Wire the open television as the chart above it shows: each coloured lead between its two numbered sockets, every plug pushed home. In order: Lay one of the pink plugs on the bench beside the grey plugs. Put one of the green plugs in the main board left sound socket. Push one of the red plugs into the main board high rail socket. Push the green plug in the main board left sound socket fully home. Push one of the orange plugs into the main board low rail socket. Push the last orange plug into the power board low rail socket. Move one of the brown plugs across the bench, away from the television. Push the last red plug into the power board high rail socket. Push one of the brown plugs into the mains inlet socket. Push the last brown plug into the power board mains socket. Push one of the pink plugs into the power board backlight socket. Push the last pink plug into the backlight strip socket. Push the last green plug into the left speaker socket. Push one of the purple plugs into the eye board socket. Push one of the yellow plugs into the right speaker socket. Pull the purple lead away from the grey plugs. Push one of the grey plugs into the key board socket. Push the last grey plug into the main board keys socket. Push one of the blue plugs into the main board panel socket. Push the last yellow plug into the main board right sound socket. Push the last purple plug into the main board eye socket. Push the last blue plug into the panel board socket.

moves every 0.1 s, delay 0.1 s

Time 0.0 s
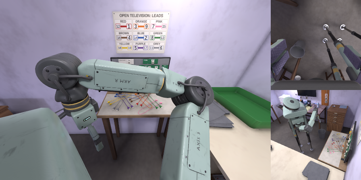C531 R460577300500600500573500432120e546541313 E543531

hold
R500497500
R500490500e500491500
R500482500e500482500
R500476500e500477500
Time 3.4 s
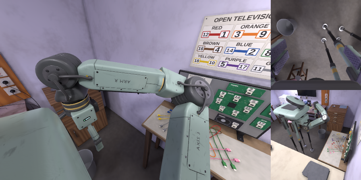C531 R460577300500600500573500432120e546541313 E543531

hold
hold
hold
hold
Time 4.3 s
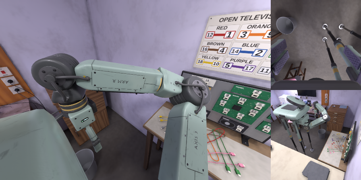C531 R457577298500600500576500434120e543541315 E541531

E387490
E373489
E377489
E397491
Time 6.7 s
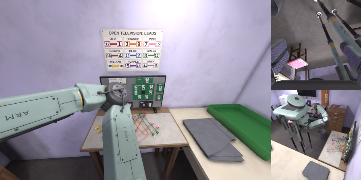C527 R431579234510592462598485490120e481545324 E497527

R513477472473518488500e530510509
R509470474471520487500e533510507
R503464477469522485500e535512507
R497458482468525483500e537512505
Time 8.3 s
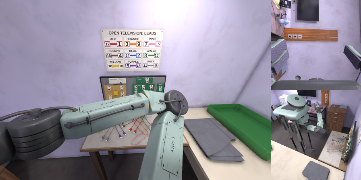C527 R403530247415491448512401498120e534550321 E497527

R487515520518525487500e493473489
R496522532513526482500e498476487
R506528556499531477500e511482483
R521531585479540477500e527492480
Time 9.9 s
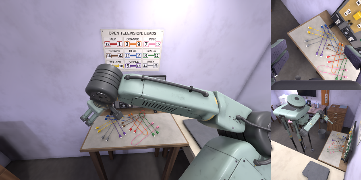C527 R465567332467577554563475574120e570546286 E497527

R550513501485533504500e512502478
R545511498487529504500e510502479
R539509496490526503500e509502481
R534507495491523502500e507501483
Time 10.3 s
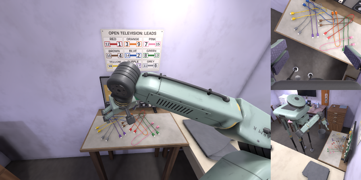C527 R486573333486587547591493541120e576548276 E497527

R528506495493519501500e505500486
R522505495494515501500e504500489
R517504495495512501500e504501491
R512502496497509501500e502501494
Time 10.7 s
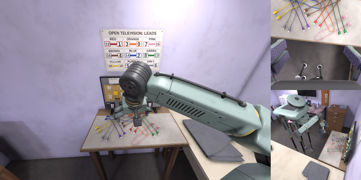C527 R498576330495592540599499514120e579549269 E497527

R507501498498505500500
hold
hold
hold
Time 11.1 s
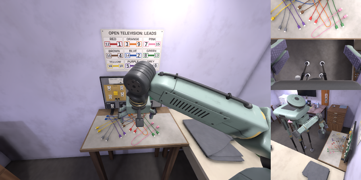C527 R502576329498593537600500505120e579549268 E497527

R503504505499503500460
R507510512498506500460
R514518522496510500460
R520525530494514500460
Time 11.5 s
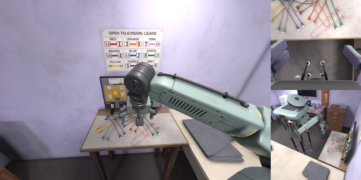C527 R503578332500593536600500501117e579549268 E497527

R523529535493516501460
R525531538493518501460e496501514
R526532538494518501460e495503516
R527533539494519502463e495507520
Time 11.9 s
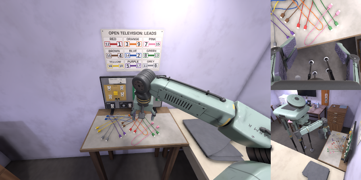C527 R512590346505597525598500479083e577550274 E497527

R527533539493519503500e495512523
R526532539494519503500e494513524
R526532538494518503500e494515523
R527533538494518504500e493517524
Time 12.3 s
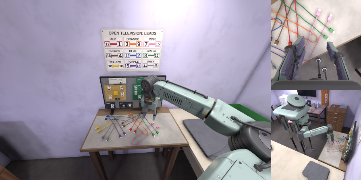C527 R524604362507599513588500453047e575554283 E497527

R526533537495518504500
R525532536496518504500
R520532529497515504500
R516531522498511503500
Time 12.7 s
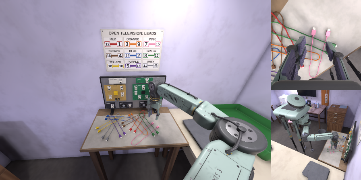C527 R535617377503600502573500431046e571563294 E497527

R509523513499506501500
R503514505
R500507501e500500500
R500503500501500500500
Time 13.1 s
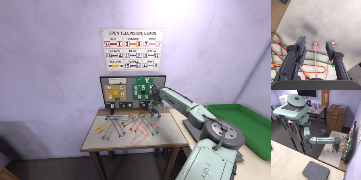C527 R539627383500600499565499424046e570569299 E497527

hold
hold
R497505498500500500478
R494511495
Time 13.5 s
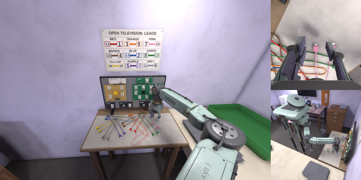C527 R539628383500600500565500424046e570569299 E497527

R492516493
R491517492501500501500
R493514493
R496509496
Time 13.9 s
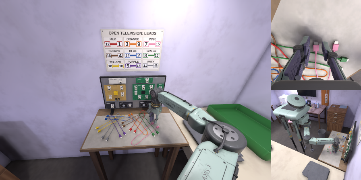C527 R536634381500600500565500424025e572572297 E497527

R498505498
R498504498499499500500
R498504498499499500475
hold
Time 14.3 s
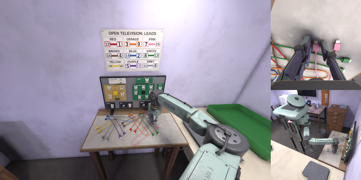C527 R535635380499600502565502424025e572573297 E497527

hold
R499504498
hold
hold
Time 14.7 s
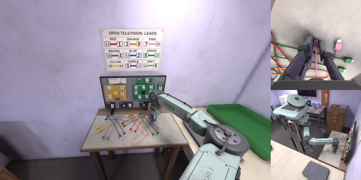C527 R535635380499600502565502424014e572573297 E497527

R500500498
R499492497
R499485497e498488500
R498480498
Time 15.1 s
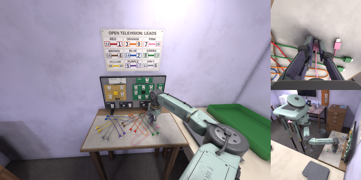C527 R535634380499600501565501424013e572572296 E497527

R498484499
R499492500499500500500
hold
hold
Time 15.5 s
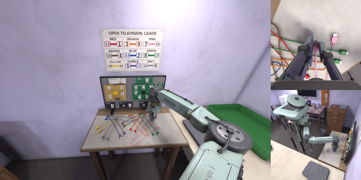C527 R534628379499600501565501424013e572568296 E497527

hold
hold
hold
R497494499500497500500
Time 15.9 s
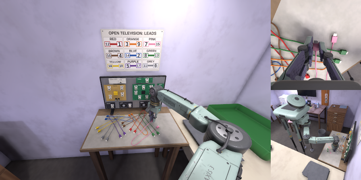C527 R534628379500600500565500424013e571568297 E497527

R493486499500494500500
R483476497500487500500
R473467495500479500500e492484505
R466462493500472500500e489481507
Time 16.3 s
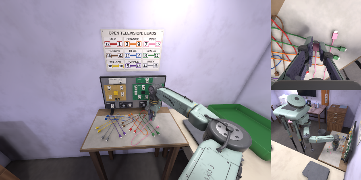C527 R530623379499600500573501431013e570566297 E497527

R461461492500469500500e487483509
R458467490500468500500e486488511
R457475487499469500500e486491512
R453485482499468500500e487496513
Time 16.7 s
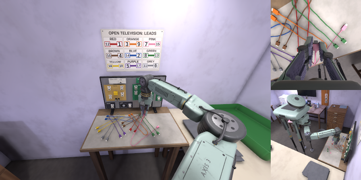C527 R515607375500600501595500468013e565559301 E497527

R451495479499468500500e488500513
R449501476500468500500e487502514
R448502475500468501500e484503516
R448504474499469501500e482504518
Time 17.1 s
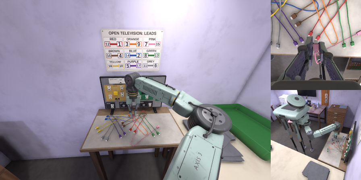C527 R494603366500600500599500516013e560558307 E497527

R449506473499468500500e479505520
R454513473500468500500e482509518
R460521472500468501500e484514516
R466530471499468501500e486518515
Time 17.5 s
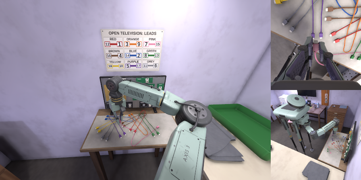C527 R473607355501600500581499559013e552560314 E497527

R470537470499468500500e488521514
R472540470500469500500e487523514
R473539472500471500500e487521513
R473534479500477500500
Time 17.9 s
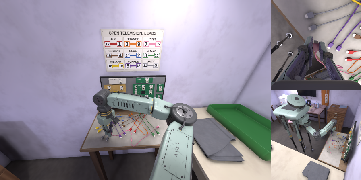C527 R459621343501600500546500589013e546568320 E497527

R474528489500484501500
R476522497499492501500
R479516502500497500500
R484511503
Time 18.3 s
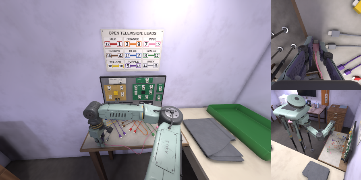C527 R449634337501600499522500598013e537575326 E497527

R490506502
R495505502
R496505501500501501510
R497505501
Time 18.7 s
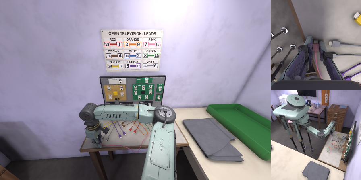C527 R444636338502600500521500598013e532577329 E497527

hold
R500503501500500501500
R500501501
R501493500
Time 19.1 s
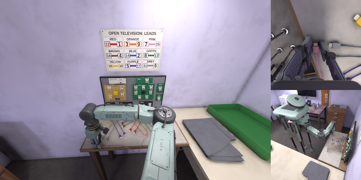C527 R444636338501600500521500598022e533577328 E497527

R503483500e502489498
R504475500e503485497
R504475499e502486497
R502486499
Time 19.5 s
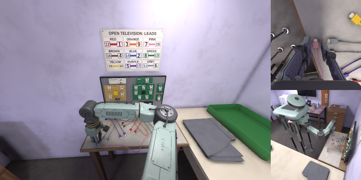C527 R445630338501600500521500598023e534574328 E497527

R501495500
hold
hold
R505498501500496501500
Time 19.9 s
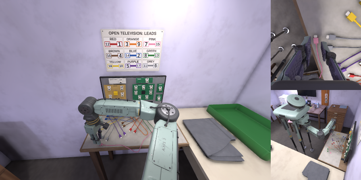C527 R445626338501600499521500598023e534572327 E497527

R512495502500491503500
R526494505500481506500
R538494507499472508500
R549495510497465510500e549524471
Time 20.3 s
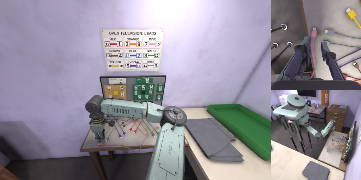C527 R453624339495600499502501600023e541574324 E497527

R553496510496461510500e545527469
R554497511494460510500
R555497512493459509500e528510475
R555498513491459508500
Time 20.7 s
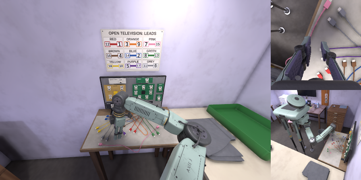C527 R475623343484598486448504585023e560586312 E497527

R554497513491459506500e512466486
R554498513489459505500e504446491
R555496514489460503500e494442497
R553497514489460502500e484456506
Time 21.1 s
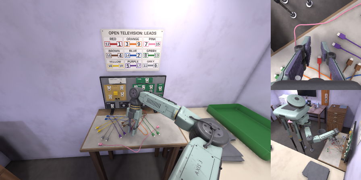C527 R498621349490593464409506541023e566575305 E497527

R552497514489460500500e479461509
R551497513489461498500e480476511
R549498513490461496500e484490511
R540505511492467496500e489497509
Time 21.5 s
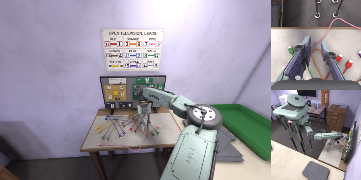C527 R520620354514585450401508485023e559560308 E497527

R529510508494475496500e492498506
R517512505497485497500e496501504
R507511503499493498500
R501507501
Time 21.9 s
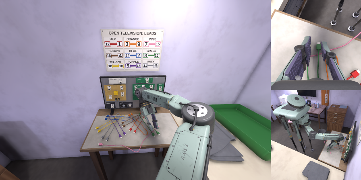C527 R531624357533580450411509456023e556559310 E497527

R499503500
hold
hold
R498507498501502496500
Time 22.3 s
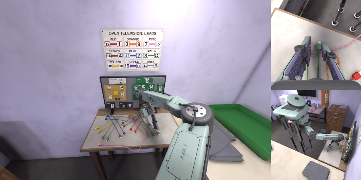C527 R531625357534580451411510455023e556560311 E497527

R497514496501503493500
R497521495501503492500e492499506
R497522495501503493500e489495507
R498517496500503495500e492497505
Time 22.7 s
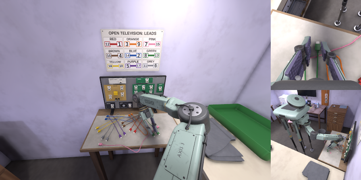C527 R530632356539577450411519458023e554561312 E497527

R499511498
R501506499
R501505500500500501476
R501505500500500501500
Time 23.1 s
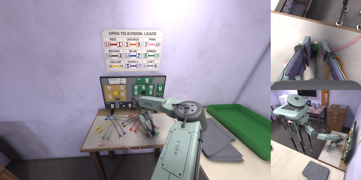C527 R530635355541576450411522460023e552561314 E497527

hold
hold
hold
hold
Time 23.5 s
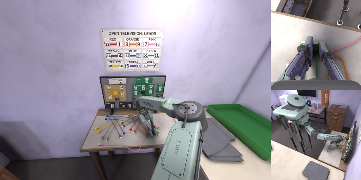C527 R531634356542576450411523460014e552560314 E497527

R497504498
R496498499
R497490500
R499482502
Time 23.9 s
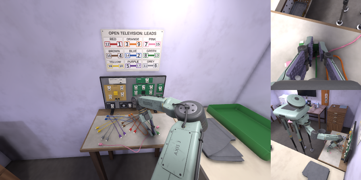C527 R530634355541576450411521460013e552560314 E497527

R499481502e497489498
R499488501
hold
hold
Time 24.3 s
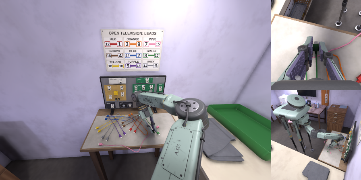C527 R529627356540576450411521460013e551557313 E497527

hold
R500496501500505500500
R501490501500513500500
R502482499499524499500e501496497
R504477495499532499500e501488494
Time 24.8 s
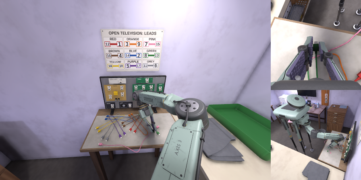C527 R530625356536576446408521468013e551557313 E497527

R507472489498538499500e507482486
R509470483498541500500e516482477
R511470480498541501500e523483469
R512470478498543501500e534493461
